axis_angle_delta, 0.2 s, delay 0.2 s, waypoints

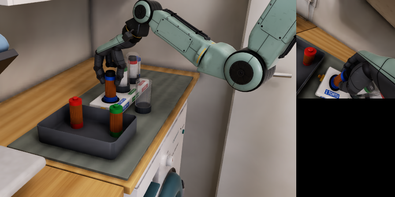R 669 58 123, 0 1 -100, 97 23 0, 30, tips 20 28 149, 31 77 150, 8 77 150, -13 48 79. Camera -35 692 474, 59 -70 -41, -75 -66 4

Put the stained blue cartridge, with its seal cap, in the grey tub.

position: 0.0 0.0 0.1; rotation: -1.00 -0.05 0.01 0.5; gripper: 1.4; thumb: 0.1 1.2 -0.2; index: -0.1 -0.4 -0.2; middle: 0.0 -0.6 -0.2; ring: 0.0 0.0 -0.3
